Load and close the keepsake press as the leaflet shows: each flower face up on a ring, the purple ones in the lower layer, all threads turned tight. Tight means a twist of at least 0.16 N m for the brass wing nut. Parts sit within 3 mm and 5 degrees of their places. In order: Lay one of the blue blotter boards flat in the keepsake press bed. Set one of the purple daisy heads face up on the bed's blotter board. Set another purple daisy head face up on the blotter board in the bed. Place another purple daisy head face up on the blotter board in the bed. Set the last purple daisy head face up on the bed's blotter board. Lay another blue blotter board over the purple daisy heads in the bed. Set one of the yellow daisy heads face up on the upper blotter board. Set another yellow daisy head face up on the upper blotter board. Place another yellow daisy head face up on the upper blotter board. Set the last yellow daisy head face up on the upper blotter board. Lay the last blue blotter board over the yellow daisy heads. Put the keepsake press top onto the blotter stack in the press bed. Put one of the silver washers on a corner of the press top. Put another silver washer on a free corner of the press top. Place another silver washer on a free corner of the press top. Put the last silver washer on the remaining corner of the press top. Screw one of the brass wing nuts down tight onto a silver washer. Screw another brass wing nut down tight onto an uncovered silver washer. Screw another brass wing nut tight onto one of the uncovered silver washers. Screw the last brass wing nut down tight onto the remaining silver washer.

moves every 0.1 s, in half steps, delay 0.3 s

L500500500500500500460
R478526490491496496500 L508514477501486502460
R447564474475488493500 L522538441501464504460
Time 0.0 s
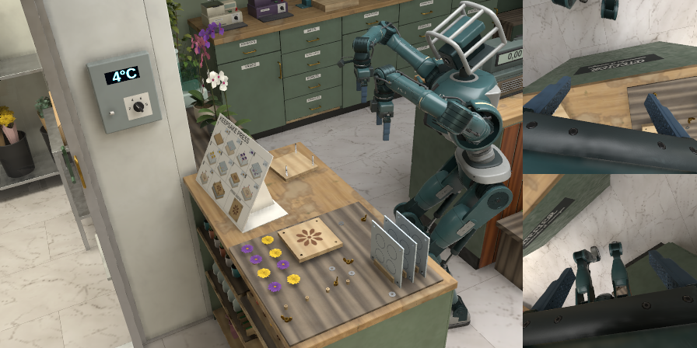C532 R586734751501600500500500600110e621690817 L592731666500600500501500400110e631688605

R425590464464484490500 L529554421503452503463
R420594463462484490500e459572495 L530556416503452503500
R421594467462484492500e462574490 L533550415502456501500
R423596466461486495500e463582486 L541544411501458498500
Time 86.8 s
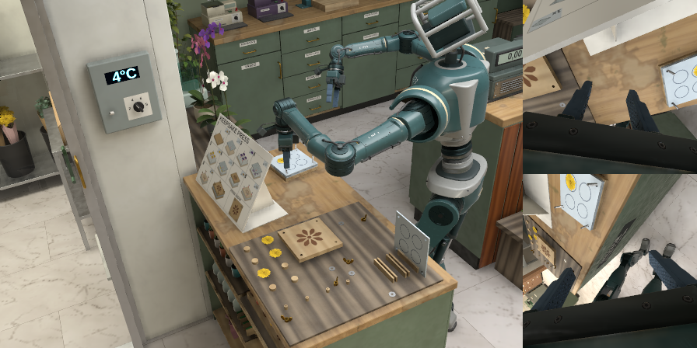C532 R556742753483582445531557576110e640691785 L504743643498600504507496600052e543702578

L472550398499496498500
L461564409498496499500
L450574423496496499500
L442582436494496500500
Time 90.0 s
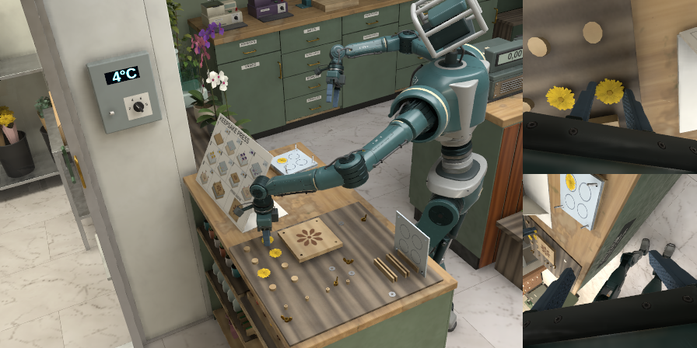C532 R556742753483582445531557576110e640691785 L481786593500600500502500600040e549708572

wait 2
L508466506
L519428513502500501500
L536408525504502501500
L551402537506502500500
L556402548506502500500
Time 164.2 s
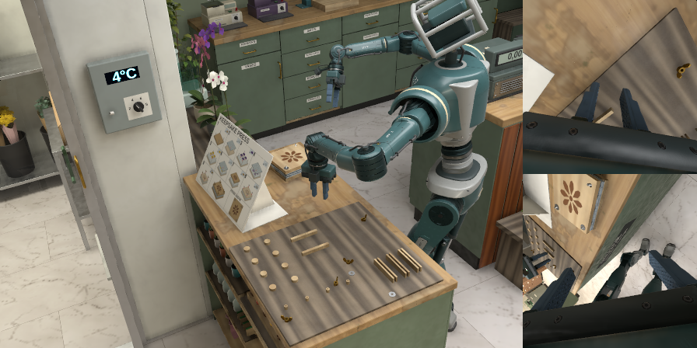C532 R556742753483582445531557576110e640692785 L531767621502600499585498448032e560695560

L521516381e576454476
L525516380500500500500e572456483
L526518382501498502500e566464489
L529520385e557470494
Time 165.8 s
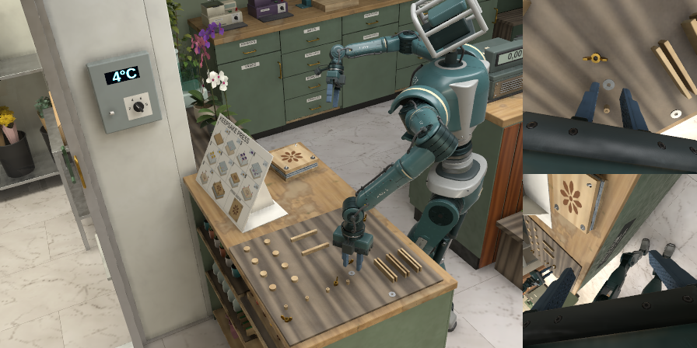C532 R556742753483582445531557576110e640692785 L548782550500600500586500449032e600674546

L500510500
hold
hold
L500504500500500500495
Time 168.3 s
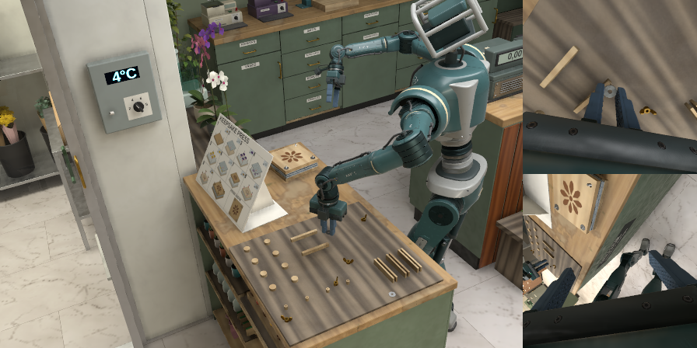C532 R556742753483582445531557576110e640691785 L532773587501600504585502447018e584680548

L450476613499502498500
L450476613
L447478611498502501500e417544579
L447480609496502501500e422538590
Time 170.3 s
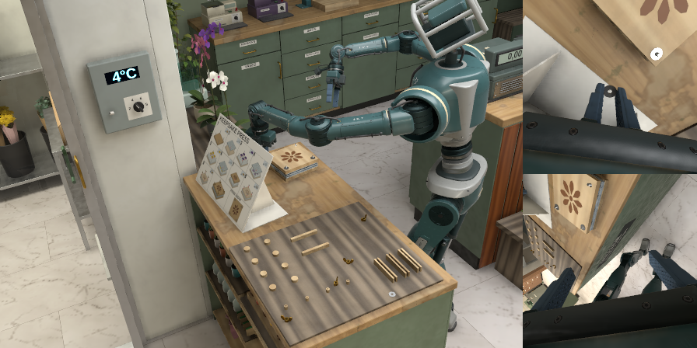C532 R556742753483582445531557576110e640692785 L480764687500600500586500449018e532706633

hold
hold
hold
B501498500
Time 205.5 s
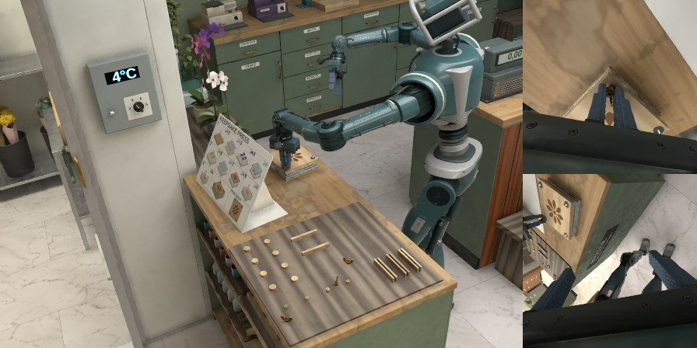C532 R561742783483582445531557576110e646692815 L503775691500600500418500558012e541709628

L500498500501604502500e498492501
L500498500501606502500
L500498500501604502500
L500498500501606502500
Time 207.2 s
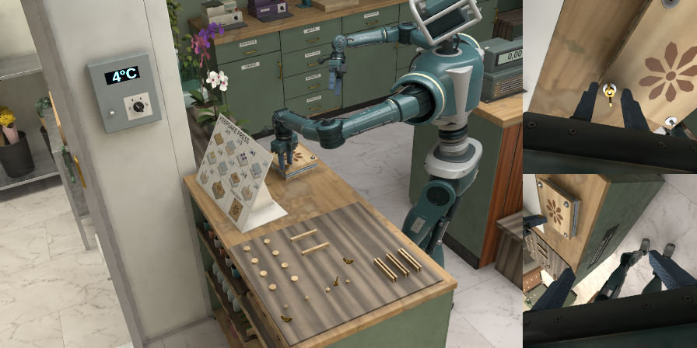C532 R561742783483582445531557576110e646692815 L503775691500600501563500578039e541707629

L500500500499392498500
L498500501500392500500e500500500
L500500500500392500500
L500500500500390500500
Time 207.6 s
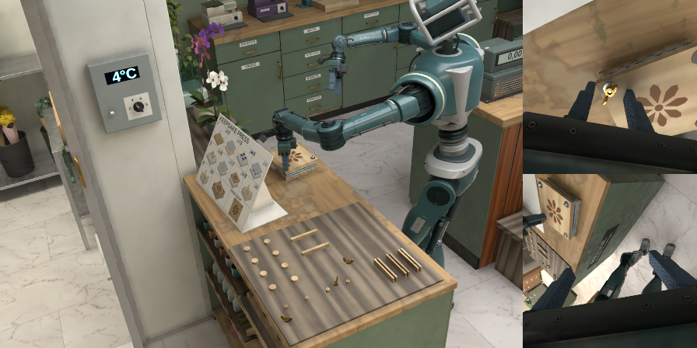C532 R561742783483582445531557576110e646692815 L503775691500600500497500600043e541708628

L500502500499392498500
L500500500499392498500e502502499
L500500500500392500500
L500500500500392500500
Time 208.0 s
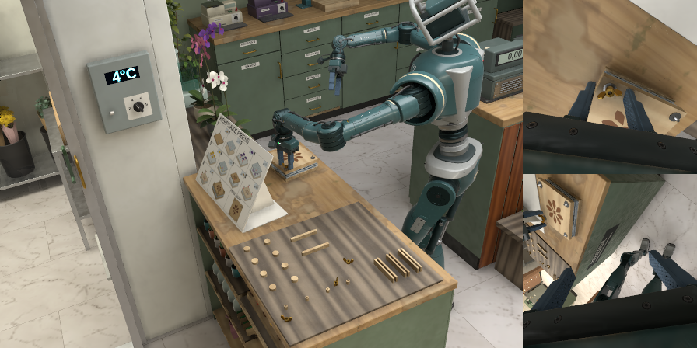C532 R561742783483582445531557576110e646692815 L503775691499600500424499565043e541709628

L502500499500392500500e500500500
L500500500500392500500
L500500500502392499500
L500500500501390498500
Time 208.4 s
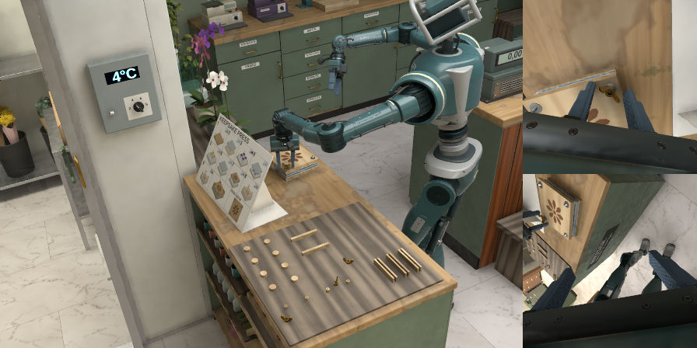C532 R561742783483582445531557576110e646692815 L503775691499600500401499488043e541710628

L500500500499392498500
L500502500499392498500e499500502
L500500500500392500500
L500498500500392500500
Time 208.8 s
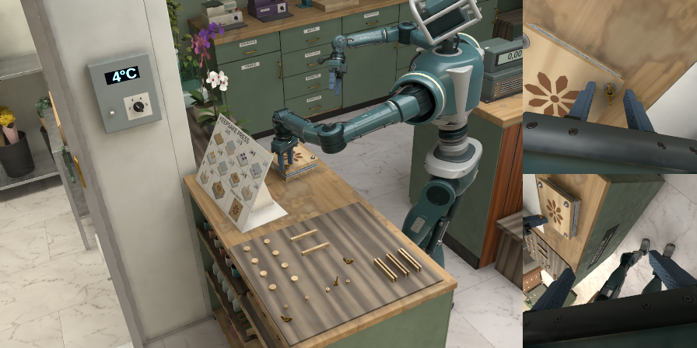C532 R561742783483582445531557576110e646692815 L503775691500600500443500418043e542711628

L502500499500392500500
L500500500500392500500
L500500500499392498500e502504499
L500500500499392498500
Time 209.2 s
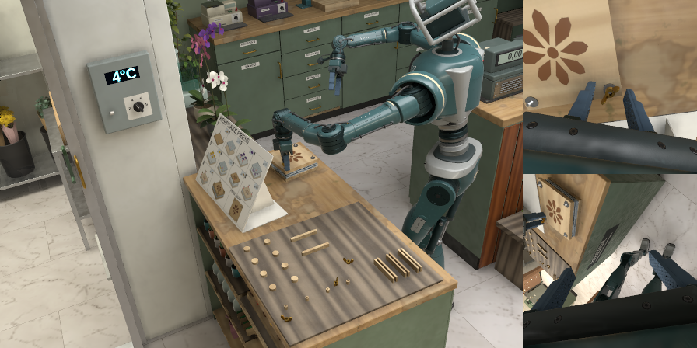C532 R561742783483582445531557576110e646692815 L503775691500600500522500402043e542712629

L500500500500392500500
L500500500500390500500e501502498
L500500500500392500500
L500500500500402500460
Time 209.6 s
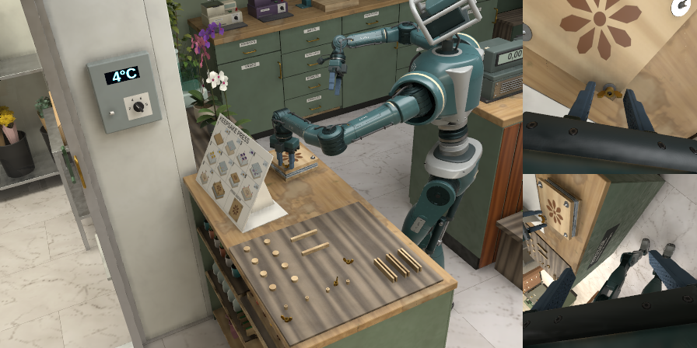C532 R561742783483582445531557576110e646692815 L503775691500600500587499450043e542713629

L500502500500444500460
L500500500500494500460
L500500500500526500500
L501500502500544500500
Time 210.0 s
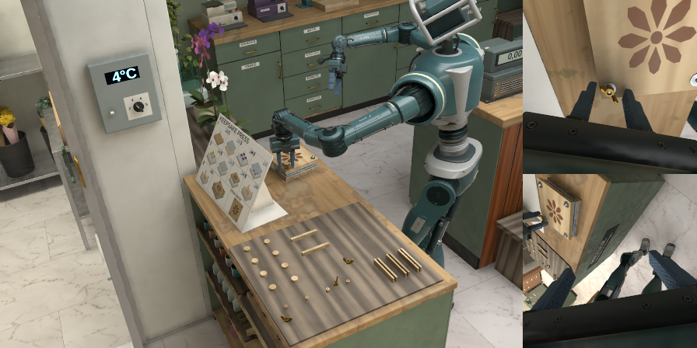C532 R561742783483582445531557576110e646692815 L503775691500600500597500523035e542714629

L500500500500560500500
L500500500500574500500e498488499
L500500500500588500500
L500500500500600500500
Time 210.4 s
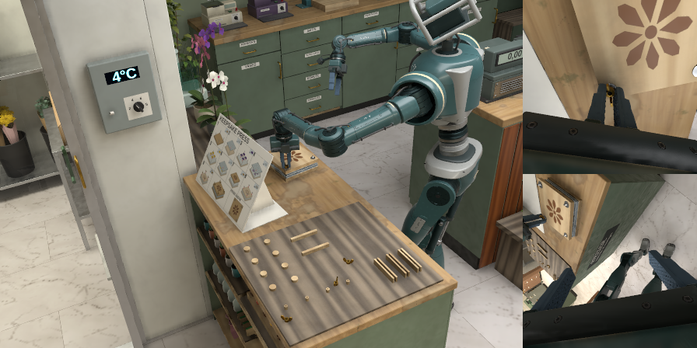C532 R561742783483582445531557576110e646692815 L503775691500600500600500500012e542714629

L500500500500606500500
L500500500500606500500
L500500500501606502500
L500500500501606502500e498490499
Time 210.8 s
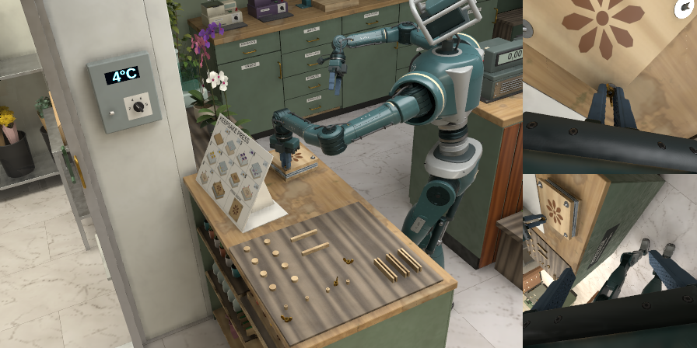C532 R561742783483582445531557576110e646692815 L503775691500600500577500436012e542713629

L500500500500606500500
L500500500500606500500
L500500500501606502500
L500500500501604502500
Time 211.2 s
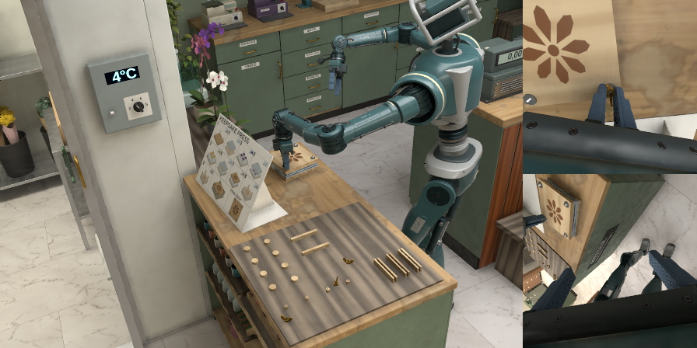C532 R561742783483582445531557576110e646692815 L503775691500600500506500400012e542712629

L500500500500606500500e498492501
L500500500500606500500
L500500500501606502500
L500500500501604502500
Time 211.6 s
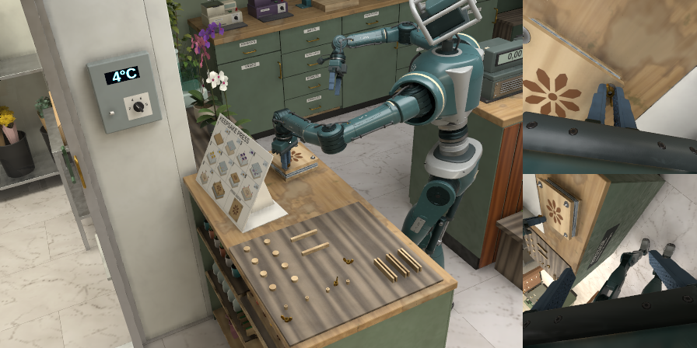C532 R561742783483582445531557576110e646692815 L503775691500600500431500427012e542711628

L500500500500604500500
L500500500500606500500e498490501
L501500502501606502500
L500500500501606502500
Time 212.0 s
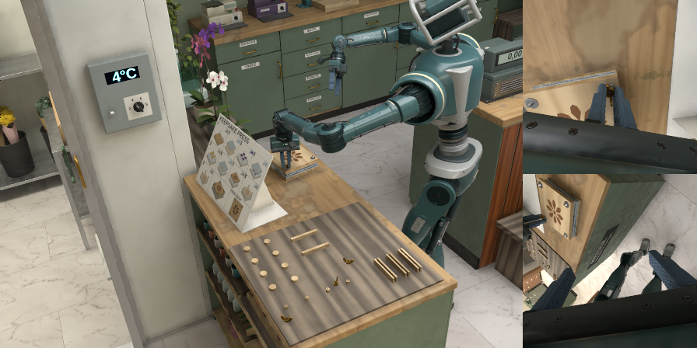C532 R561742783483582445531557576110e646692815 L503775691500600500400500500012e541710628

L500500500501606502500
L500500500501606502500
L500500500501606502500e498494501
L500500500500606500500
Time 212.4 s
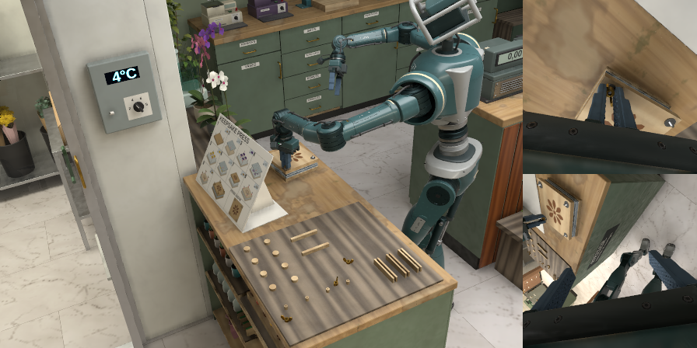C532 R561742783483582445531557576110e646692815 L503775691500600500431500573012e541709628

L500500500500606500500
L500498500501604502500
L500498500501604502500e498492501
L500498500501598502500
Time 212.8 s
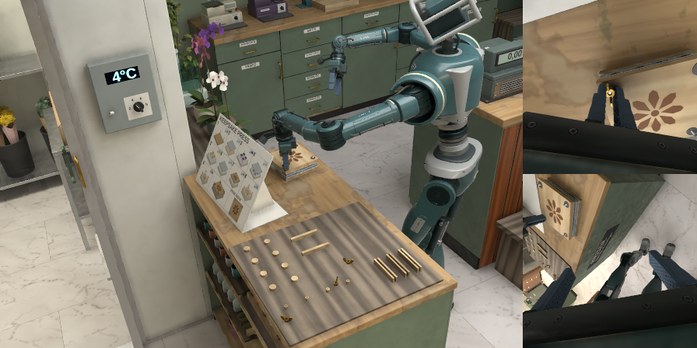C532 R561742783483582445531557576110e646692815 L503775691500600500506500600012e541708629

L500498500501562502500
hold
L500498500500502500500
L500498500500500500500
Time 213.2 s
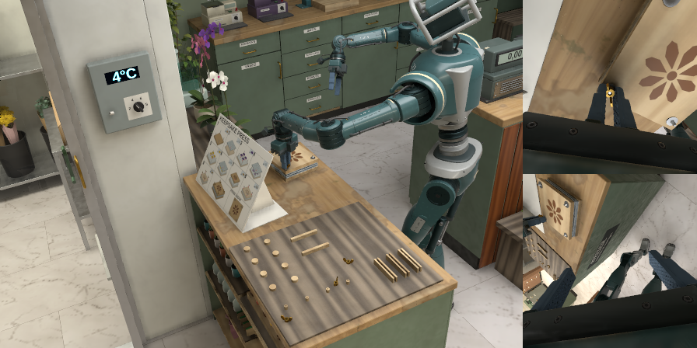C532 R561742783483582445531557576110e646692815 L503776691500600500572500570012e541707629

hold
L500498500500498500531
L500498500500488500500
L500500500500476500500
L500502500500454500500
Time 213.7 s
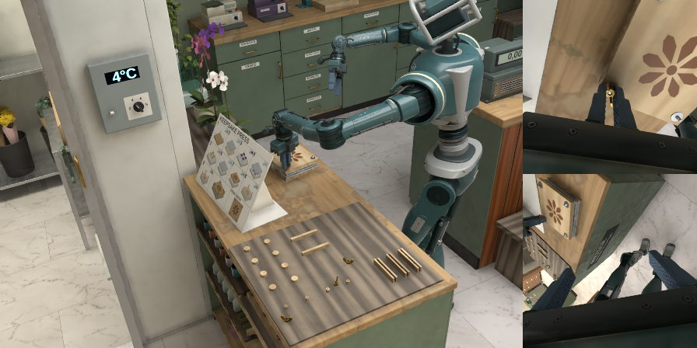C532 R561742783483582445531557576110e646692815 L503776691500600500574500567012e541707629

L500500500500430500500
L500500500500410500500
L500500500499398498500e500498500
L500502500499394498500
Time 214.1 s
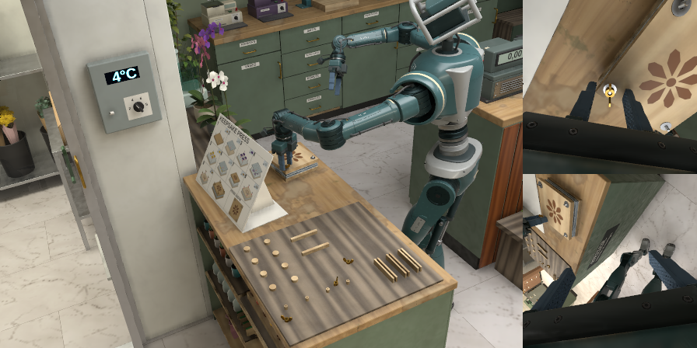C532 R561742783483582445531557576110e646692815 L503775691500600500553500585043e541708629

L500500500500392500500
L502500499500390500500
L500500500500392500500
L498500501500392500500e500500500
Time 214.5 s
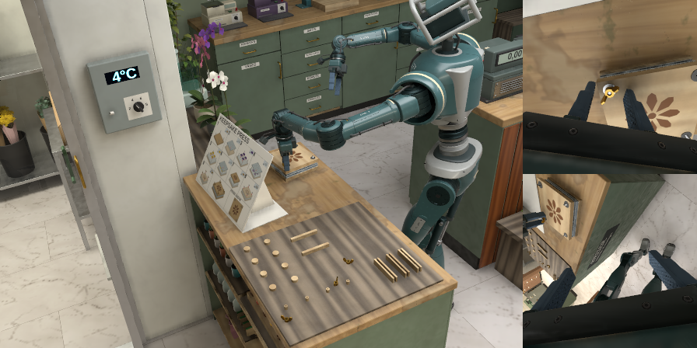C532 R561742783483582445531557576110e646692815 L503775691500600500478500598043e541708629

L500500500499390498500
L500500500499390498500
L500500500500392500500
L502500499500394500500e501500498
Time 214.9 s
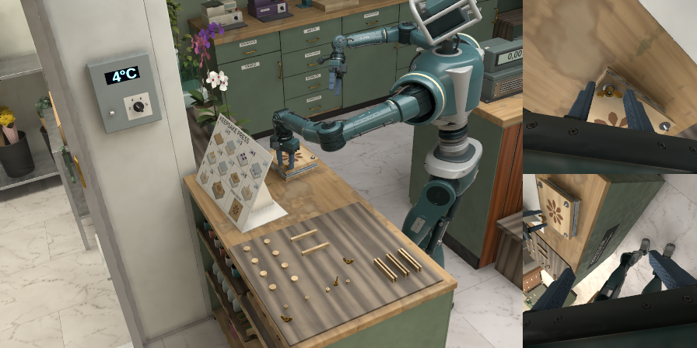C532 R561742783483582445531557576110e646692815 L503775691499600500413499549043e541709628

L502500499500392500500
L500500500502390499500
L500502500501392498500
L498500501499392498500
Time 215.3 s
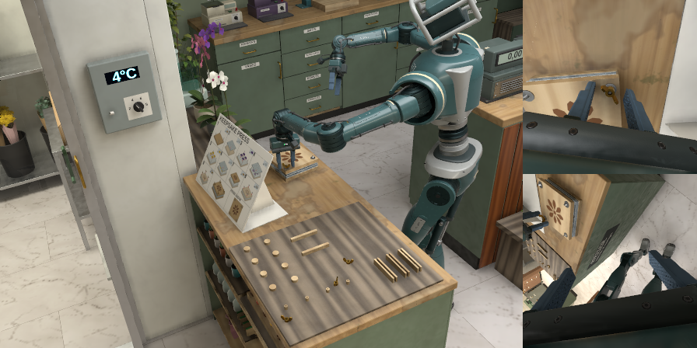C532 R561742783483582445531557576110e646692815 L503775691499600500405499469043e541710628

L500500500500392500500e499500502
L500500500500390500500
L500500500500392500500
L502500499499394498500
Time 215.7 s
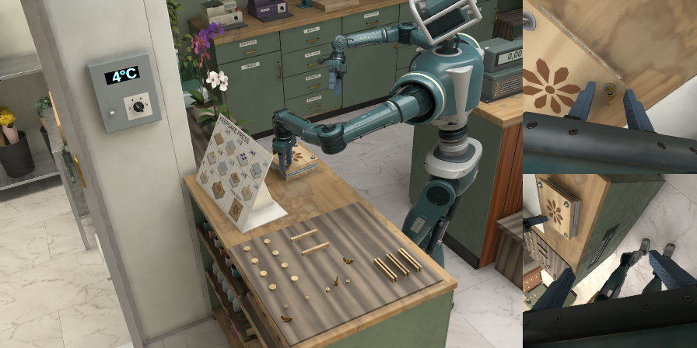C532 R561742783483582445531557576110e646692815 L503775691500600500460500408043e542712629

L502500499499392498500e500502500
L500500500500392500500
L498500501500392500500
L500500500500390500500
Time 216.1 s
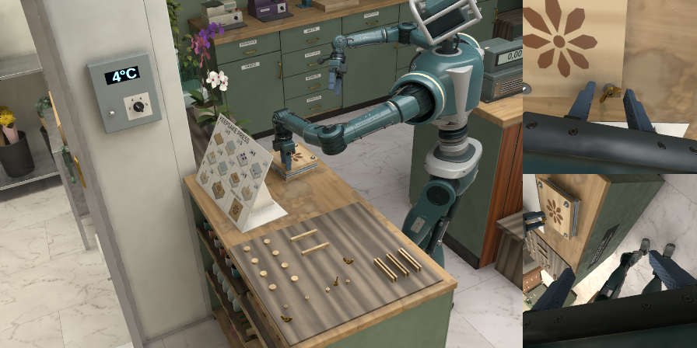C532 R561742783483582445531557576110e646692815 L503775691500600500541499409043e542713629

L500500500500390500500e500500500
L500500500500392500500
L500500500500402500460
L500500500500444500460
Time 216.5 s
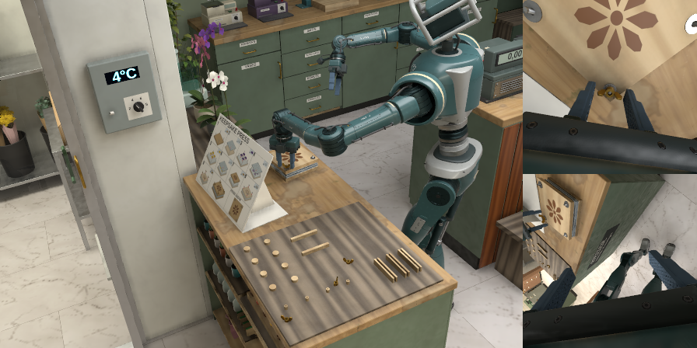C532 R561742783483582445531557576110e646692815 L503775691500600500595500469043e542714629

L500500500500494500460
L500500500500526500468
L502500499500544500500
L500500500500560500500
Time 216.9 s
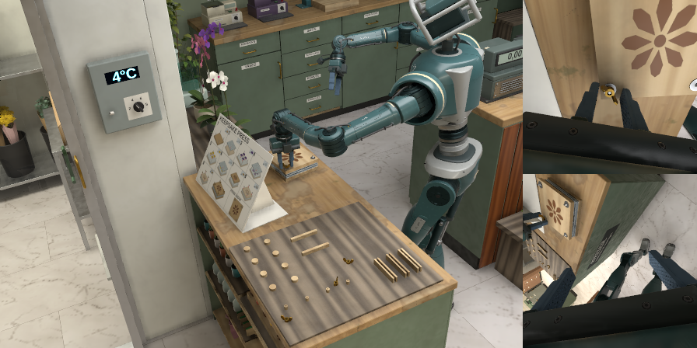C532 R561742783483582445531557576110e646692815 L503775691500600500597500524029e542714629

L500500500500574500500
L500500500500590500500
L500500500500600500500e498488499
L500500500500604500500
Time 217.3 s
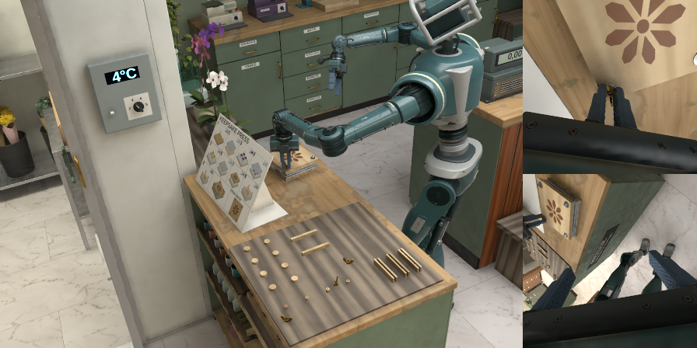C532 R561742783483582445531557576110e646692815 L503775691500600500599500486012e542714629

L500500500501606502500
L500500500501606502500
L500500500500604500500
L498500501500604500500e498492501
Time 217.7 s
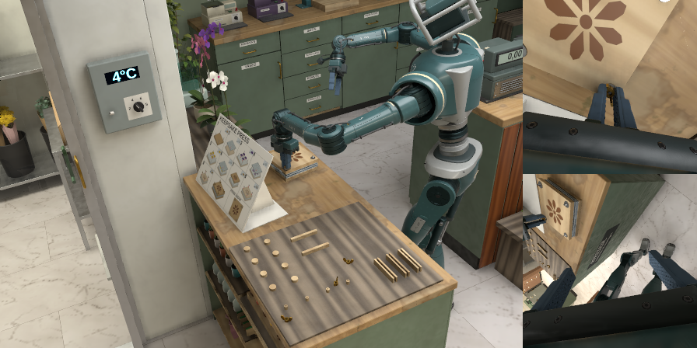C532 R561742783483582445531557576110e646692815 L503775691500600499562500421012e542713629

L498500501500606500500
L498500501500606500500
L498500501501606502500
L498500501501606502500
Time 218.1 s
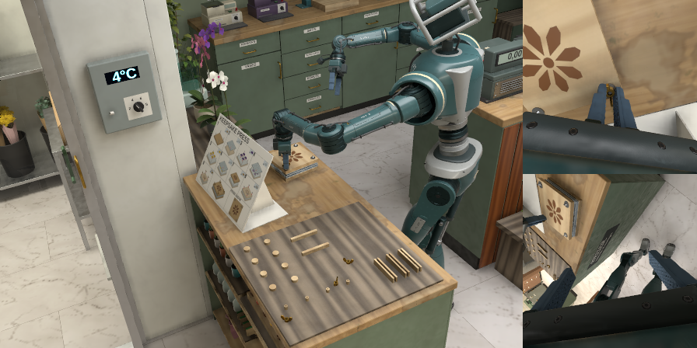C532 R562742783483582445531557576110e646692815 L503776691500600500485500401012e542712629

L498500501501606502500e498492501
L498500501501606502500
L498500501501604502500
L498500501501606502500
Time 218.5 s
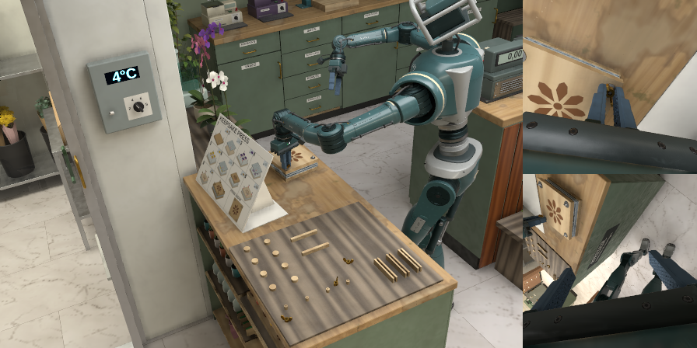C532 R561742783483582445531557576110e646692815 L503776691500600500418500443012e542711628

L498500501501606502500e496490501
L498500501501606502500
L498500501501606502500
L498500501501606502500
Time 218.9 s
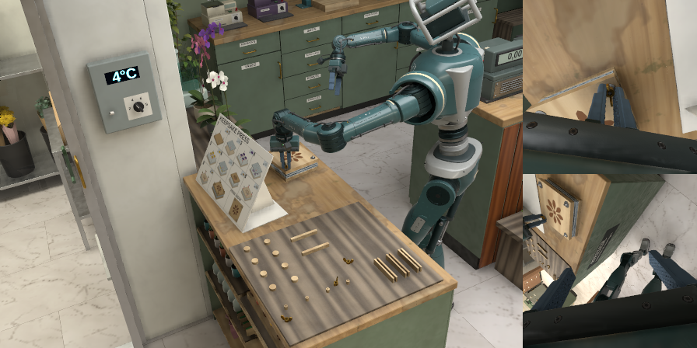C532 R561742783483582445531557576110e646692815 L503776691500600500402500520012e541710628

L498500501501606502500
L498500501501604502500
L500500500501604502500e498492501
L500500500501606502500
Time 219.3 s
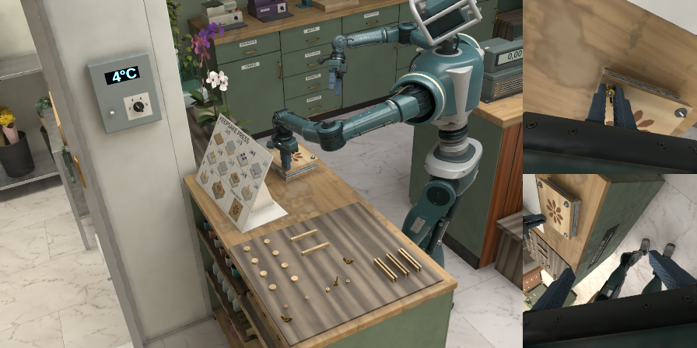C532 R561742783483582445531557576110e646692815 L503776691500600500447500585012e541709628

L500500500500606500500
L500498500500606500500
L500498500501598502500
L500498500500560500500
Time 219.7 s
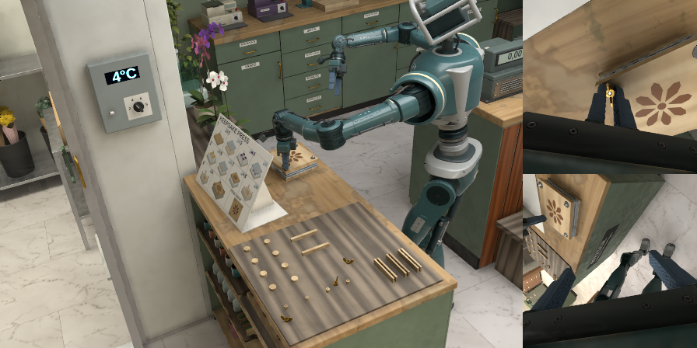C532 R561742783483582445531557576110e646692815 L503776691500600500525500597012e541708628

L500498500500522500500
hold
hold
hold
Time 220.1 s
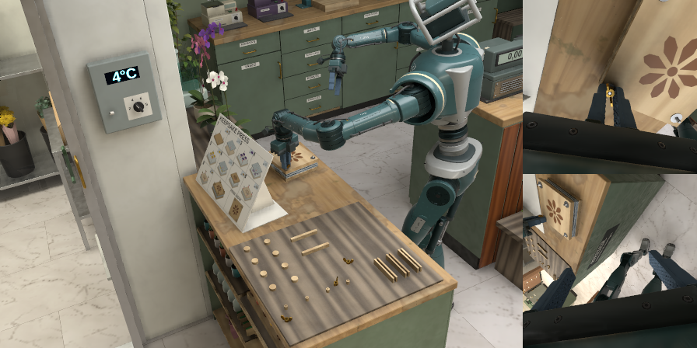C532 R561742783483582445531557576110e646692815 L503776691500600500574500568012e541708629

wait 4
L500498500500488500531
L500498500500474500500e498492501
L500498500500452500500
L500500500500430500500
L502502499499416498500
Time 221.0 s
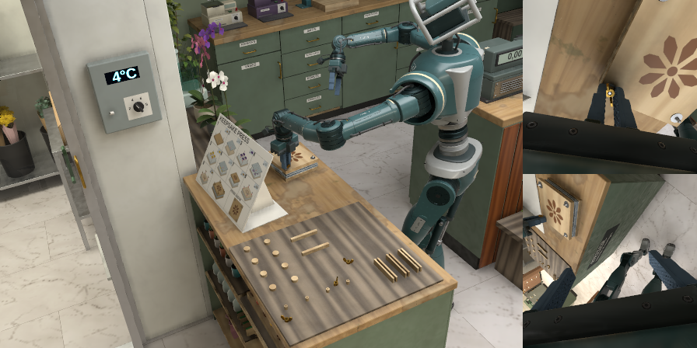C532 R561742783483582445531557576110e646692815 L503776691500600500571500570017e541708629

L502502499499406498500
L500500500500402500500
L500500500500402500500
L500500500500400500500e500500500
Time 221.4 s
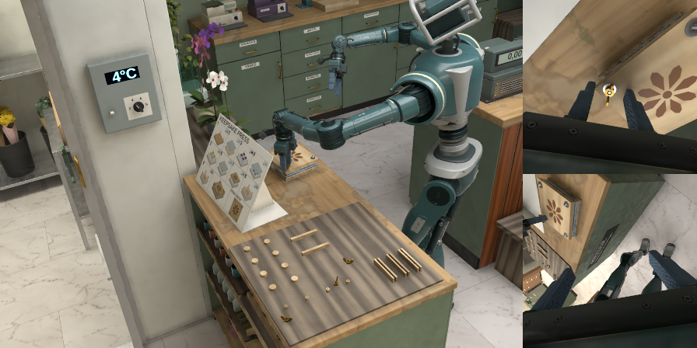C532 R561742783483582445531557576110e646692815 L503775691500600500530500595043e541708629

L500500500500400500500
L500500500500402500500
L500500500499402498500
L500500500500402500500e500500500
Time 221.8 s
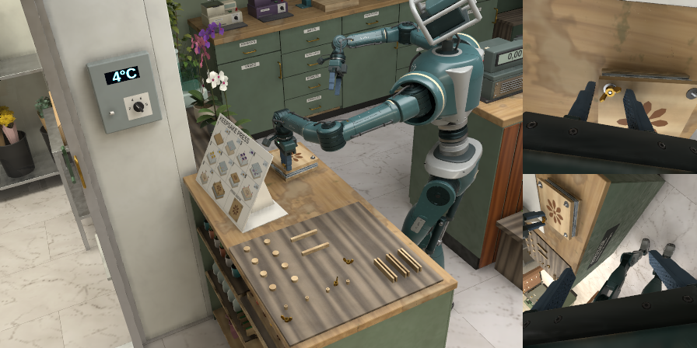C532 R561742783483582445531557576110e646692815 L503775691500600500456500590043e541709628

L500500500500402500500
L500500500502402499500
L500502500501408498460
L500500500499450498460
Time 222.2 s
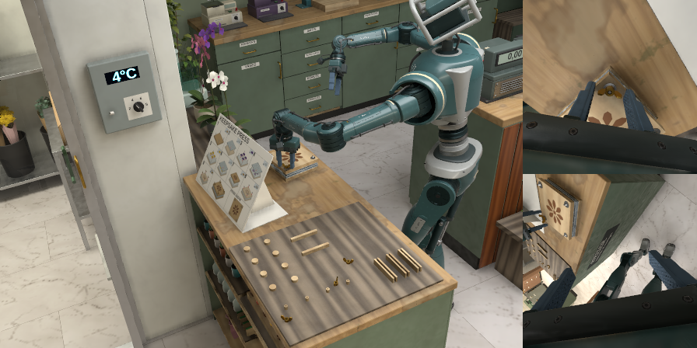C532 R561742783483582445531557576110e646692815 L503775691499600500406499534043e541709628

L500500500500496500460
L500500500500526500466
L502500499500544500500e498492501
L500500500500560500500
